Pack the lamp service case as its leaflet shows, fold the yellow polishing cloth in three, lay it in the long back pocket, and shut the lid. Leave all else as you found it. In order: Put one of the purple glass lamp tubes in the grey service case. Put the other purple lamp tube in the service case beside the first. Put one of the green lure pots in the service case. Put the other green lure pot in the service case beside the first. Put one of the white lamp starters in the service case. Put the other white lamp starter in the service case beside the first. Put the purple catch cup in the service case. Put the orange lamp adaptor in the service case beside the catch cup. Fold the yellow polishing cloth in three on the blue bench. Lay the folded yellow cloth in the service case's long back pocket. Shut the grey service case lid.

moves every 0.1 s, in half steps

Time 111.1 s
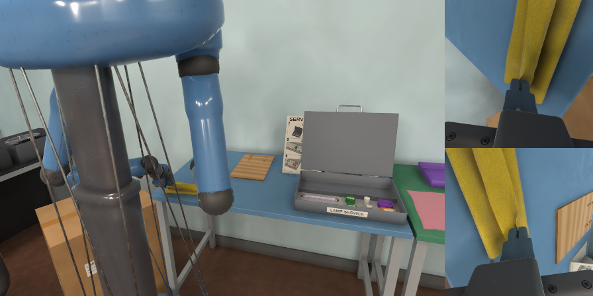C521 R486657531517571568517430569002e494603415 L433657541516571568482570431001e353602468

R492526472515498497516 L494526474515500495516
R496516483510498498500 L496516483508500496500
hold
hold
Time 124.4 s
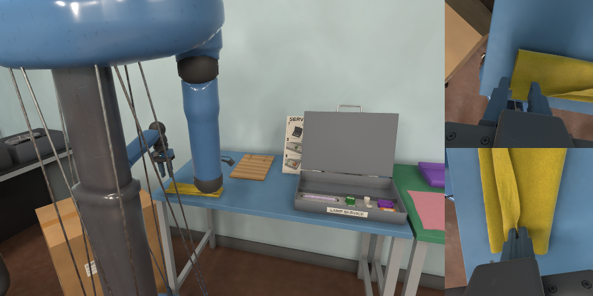C521 R485662532500600494505506600002e486609455 L430650548508600498597492476029e384610482

R498472499
R498476499
hold
R499496502
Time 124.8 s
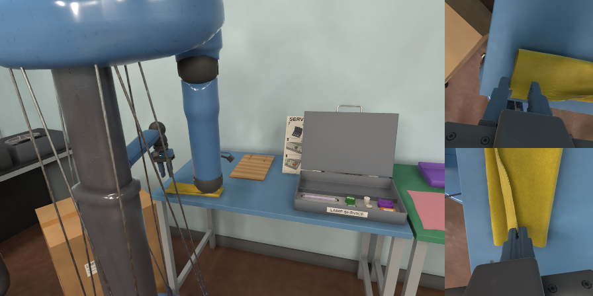C521 R485659531500600494505506600002e486609455 L430650548508600498597492476029e384610482

hold
R500500500
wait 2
R501496496507502498500
R499494492517506496500
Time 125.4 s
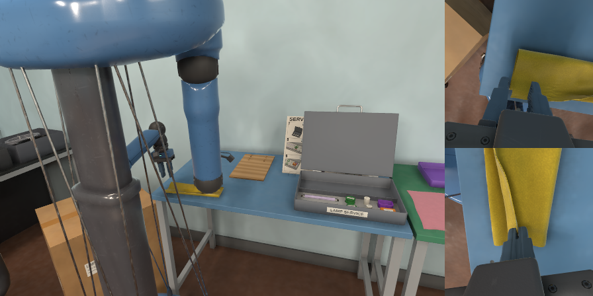C521 R485658531500600496506504600002e486609454 L430650548508600498597492476029e384610482

R499494489525508495500
R499492486531508495500
R500492484532510493500
R500492484532510493500
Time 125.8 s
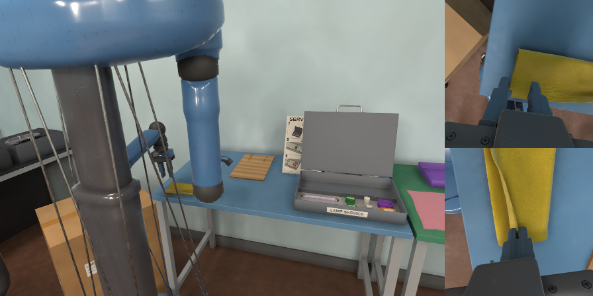C521 R485657528505598518512482598002e487609439 L430650547508600498597492476029e384610482

R500494484532508493500
R502498486534508494500
R502502486534508494500
R502504486534508494500
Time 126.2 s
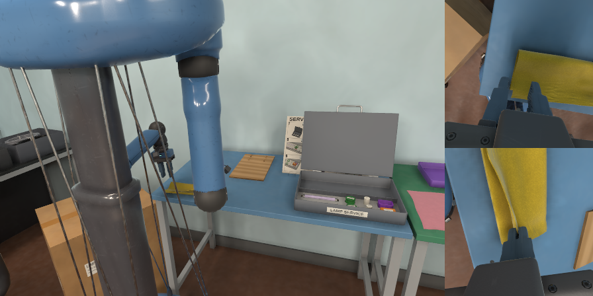C521 R485656525512590541517457589002e490606422 L430650548508600498597492476029e384610482

R502506486534508494500
R501510483534508494500
R503514484532506493500
R502514486531504495500
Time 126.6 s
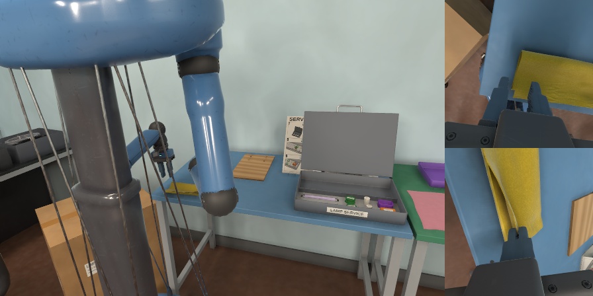C521 R486658522519577562519436574002e497601410 L430650547508600498597492476029e384610482

R501512490524504497500
R499508492517502499516
hold
R501500498503500500500
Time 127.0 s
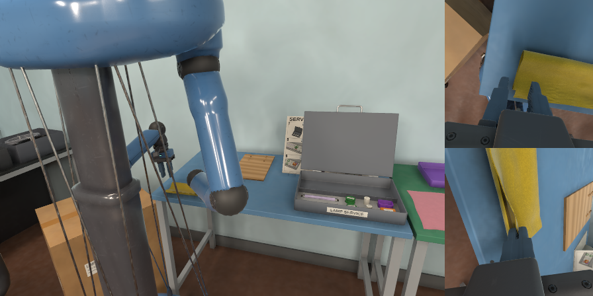C521 R486660520520567571519426565002e503599407 L430650548508600498597492476029e384610482

hold
hold
hold
R498498496500502500500
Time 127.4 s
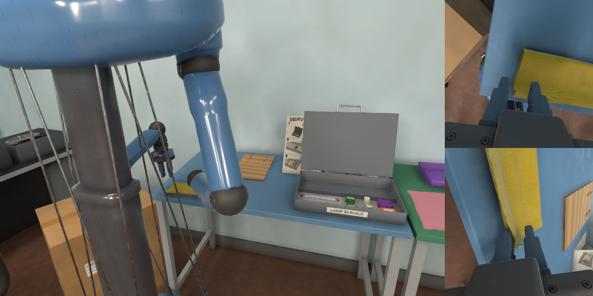C521 R486660520521567571519426564018e503599407 L430650548508600498597492476029e384610482

R494488479
R490480465497504503512
R494480474495514509500
R501486490493524515500
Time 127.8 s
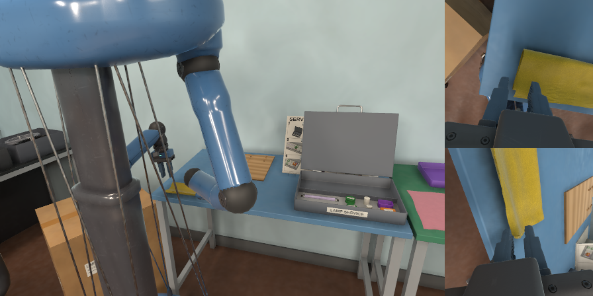C521 R485657514522569569525428564018e509597406 L430650547508600498597492476029e384610482

R505492504490528518500
R508494509490530518500 L499500502
R507494511490530518500
R507496511489530519500
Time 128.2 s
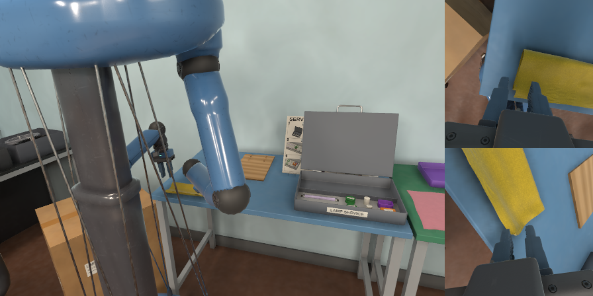C521 R486655516526577558548437561028e504600410 L430650548508600498597492476029e384610482

R507496511489530519500
R507496511490530518500
R505496510490530518500
R505496510490530518500
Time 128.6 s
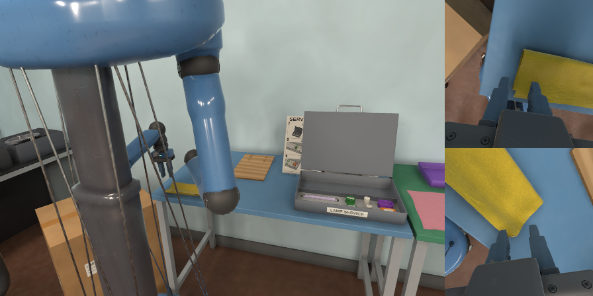C521 R487655518527585545570451552030e497603416 L430650548508600498597492476029e384610482

R505496510490530518500
R505496510490530518500
R505494510490530518500
R504494508490530518500
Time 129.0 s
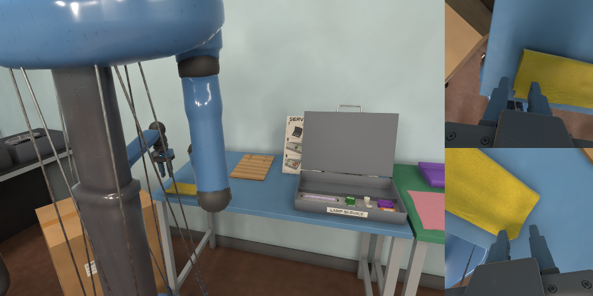C521 R488654520523592533586465536030e491606423 L430650548508600498597492476029e384610482

R504496508489528519500
R504496511489528519500
R504494511490530518500
R502494510489530517500
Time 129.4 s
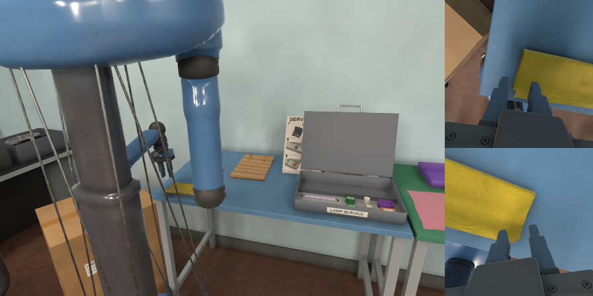C521 R489653522515597521597481518030e488608432 L430650548508600498597492476029e384610482

R502494510490530518500
R504494511490530518500
R504494511490530518500
R501494511490530518500
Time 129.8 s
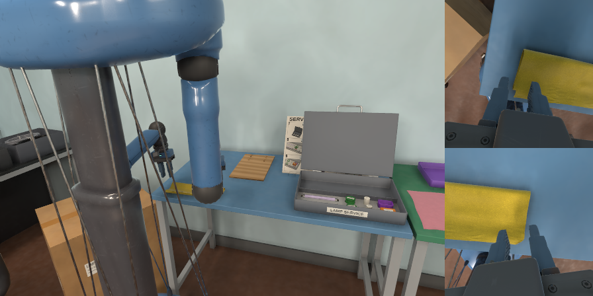C521 R490651525505599510600495495030e486609440 L430650548508600498597492476029e384610482

R501494511490528518500
R502492513490526518500
R502494510491522513500
R502496507495516509500
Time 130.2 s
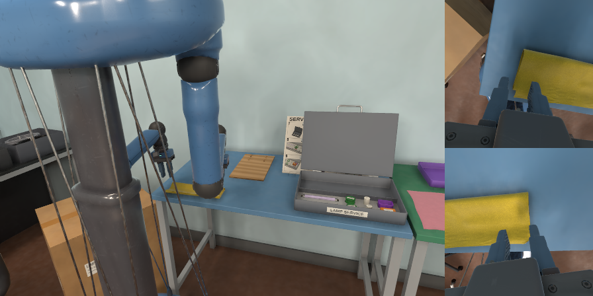C521 R490650527494600503597507475030e486610448 L430650548508600498597492476029e384610482

hold
R500498500499502502500
hold
hold
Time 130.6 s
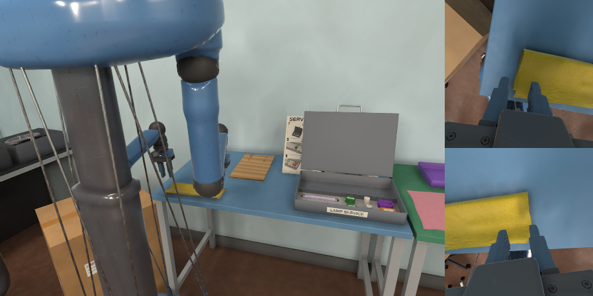C521 R490650528492600502595509472030e487610449 L430650548508600498597492476029e384610482

R504524498 L505524497500504500500
R505546497500502500500 L511546493500506500500
R507552495501504498500 L514552493500508500500
R507548495501504498500 L512548495500508500500
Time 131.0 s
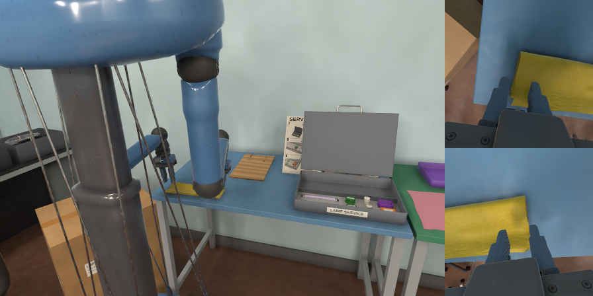C521 R491658527492600502595508470030e486610447 L432658547508600497596492472029e384610482

R505538497 L507538495500506500500
R503526500 L503526497
R501522498 L500522500
R500520500 L500520500
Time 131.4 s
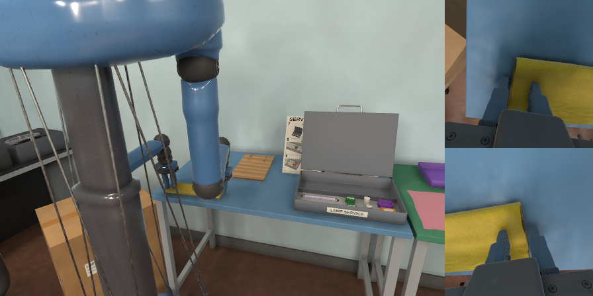C521 R492665527492600503595508469030e486610446 L433665546508600497595492469029e384610482

R500512500 L500512500
R500508500502500501470 L500506500500500500470
hold
L500506500498500499500
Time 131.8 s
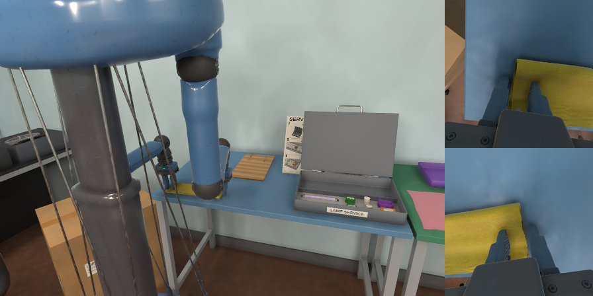C521 R492665527492600503595508469030e486609446 L433666546508600498595492469029e384609482

hold
hold
hold
R503506500 L496512499
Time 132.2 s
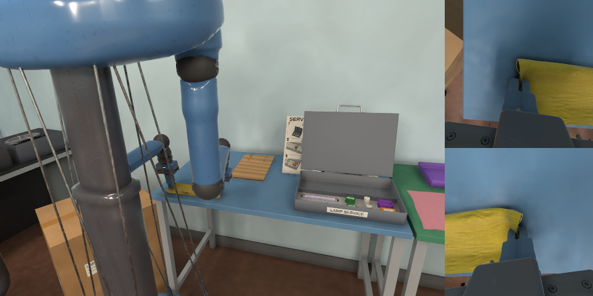C521 R492665527491600504595510470003e486609446 L434664546510599498595490469003e384609482

R501492498 L494500498
R500476500 L495482496
R499462502 L498466499
R497456500 L498458499
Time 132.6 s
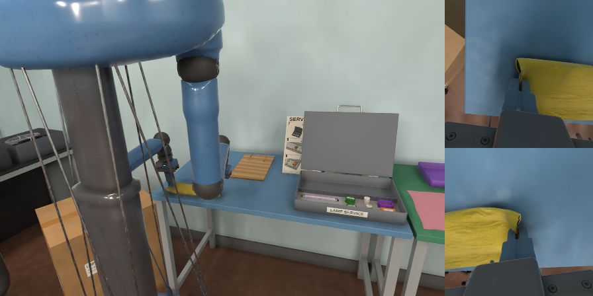C521 R491661527491600503595509469003e486610446 L434661546509600497595491469003e384610482

R498460499498500499500 L500460497
R498466499 L501466498
R499480502 L502480501
hold
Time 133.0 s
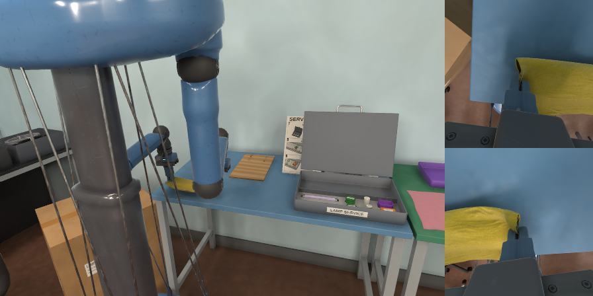C521 R491654527492600503595509469003e486610447 L434654546508600497595491469003e384610483

L500500500
hold
hold
hold
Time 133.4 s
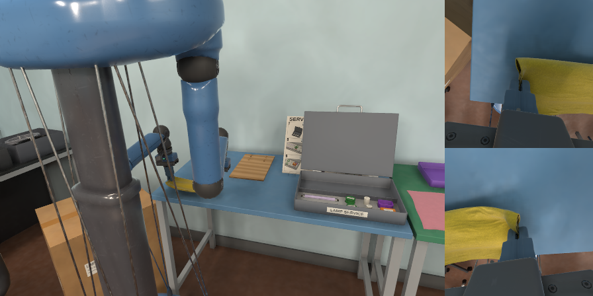C521 R491654527492600503595509469003e486610448 L434654546508600497595491469003e384610483

R517492517 L517494520
R534486540500502500500 L536486541
R549482557 L550482558500502500500
R558480565 L558480570
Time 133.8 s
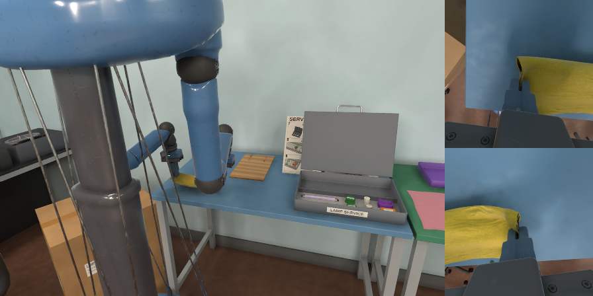C521 R497651535492600503594509468003e488609456 L441651553508600497595491469003e391609492

R561478570 L561476573
R561476570500502500500 L561476570
R561474567 L561476570501502498500
R561474567501502498500 L560474572
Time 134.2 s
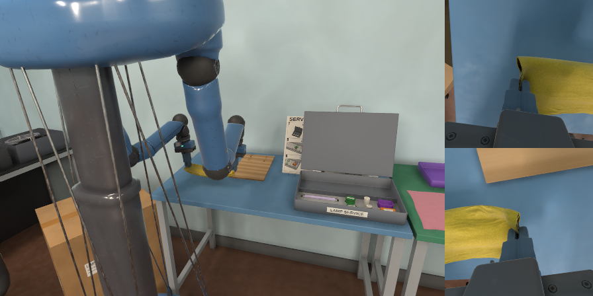C521 R511646550491600502594509468003e494605474 L455646570508600497594491468003e403604509

R558476568 L560476569
R555480562 L556478566500502500500
R544484550 L544482553
R531486534 L530486536
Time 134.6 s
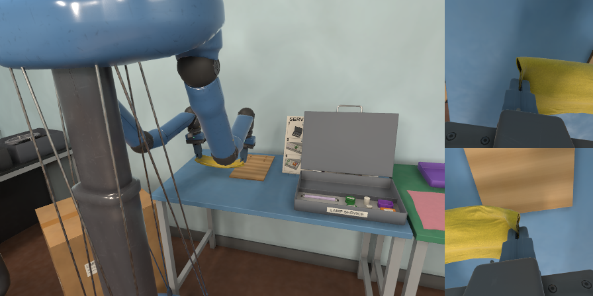C521 R523642564492600502594509467003e501598488 L467642584508600496594492467003e415595523

R515490516 L515492516
L503496503
hold
R498500499500502500500
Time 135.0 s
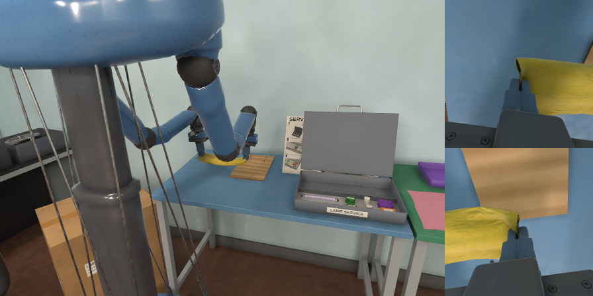C521 R525641566492600503594509467003e502597491 L469641586508600497594491467003e416593525

hold
hold
hold
B501499500
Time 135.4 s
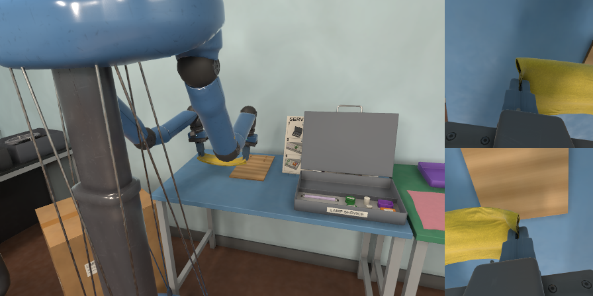C521 R525641566492600503594509466003e502597491 L469641586508600497594491467003e416593525

B500496500
B499492500
B499486500
B499480500
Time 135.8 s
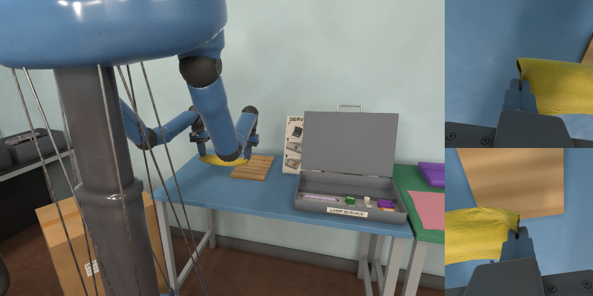C521 R528641565492600503594508466003e506597489 L472641585508600497594491467003e419593524

B498474500
B498469500
B498465499
B498460499
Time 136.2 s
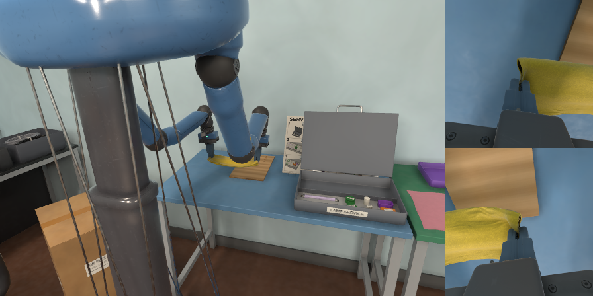C521 R540641560492600503594508466003e518597484 L484641580508600497594491467003e432593518

B497456500
B497452500
R501500498 B497449500
B496446500
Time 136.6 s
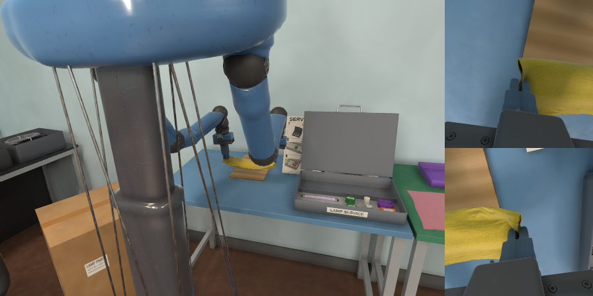C521 R560641551492600503594508466003e537597476 L504641571508600497594491467003e451593510

B496443500
B496441499
B496440499
B496440500
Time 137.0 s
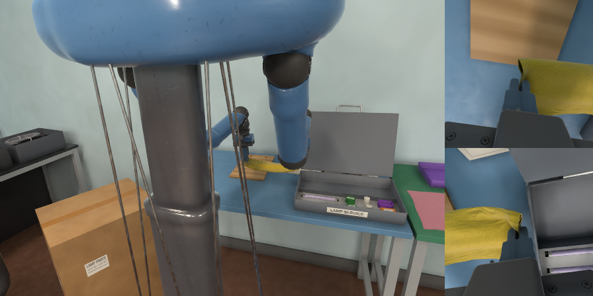C521 R584641540492600503594508466003e562597465 L528641561508600497594491466003e476593499

B496439500
B496439499
B496440499
B497442500
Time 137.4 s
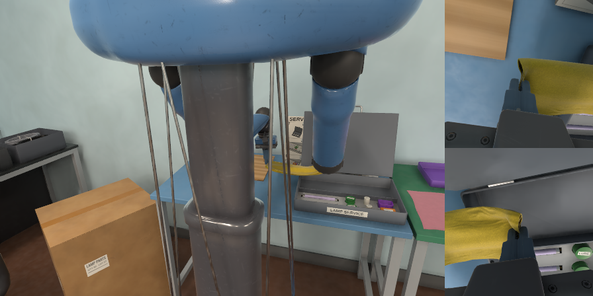C521 R610641529492600503594509466003e587597454 L554641550508600497594491466003e501593488

B497444500
B496446500
B496448500
B497452500
